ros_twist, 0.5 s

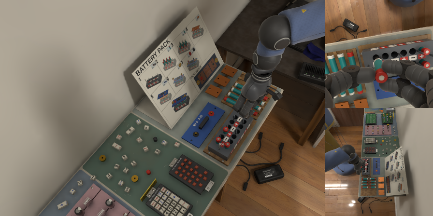R 681 -131 145, -1 6 -100, -29 95 7, 5, tips 0 -16 158, 15 13 160, -15 11 160. Base. Camera 227 318 1092, 53 -15 -83, -40 -91 -9

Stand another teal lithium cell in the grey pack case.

twist: {linear: {x: -0.055, y: 0.110, z: -0.006}, angular: {x: 0.04, y: 0.01, z: -1.07}}
gripper: {position: 0.000}
thumb: {thumb_x: 0.000, thumb_y: 0.002, thumb_z: -0.001}
index: {index_x: 0.000, index_y: -0.002, index_z: 0.000}
middle: {middle_x: 0.000, middle_y: -0.002, middle_z: -0.002}
cmd_vel: {linear: {x: 0.000, y: 0.000}, angular: {z: 0.000}}
